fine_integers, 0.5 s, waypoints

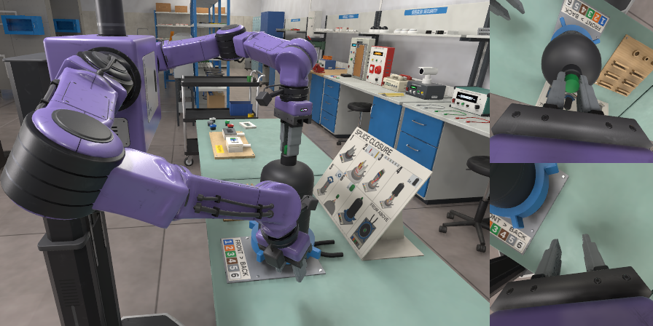R 429 -314 114, 29 28 -91, 71 -71 1, 38. L 463 -112 312, 0 0 -100, -27 96 0, 23. Base. Camera 250 -860 583, 13 92 -38, 99 -13 2
42924,-31358,11376,-27092,-11222,-5770,3818,46335,-11170,31187,-4280,31101,-30,2331,0,0,0

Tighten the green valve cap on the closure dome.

42990,-31387,11316,-27093,-11218,-5755,3818,46345,-11193,30675,1268,31378,18,41,5,-1,4
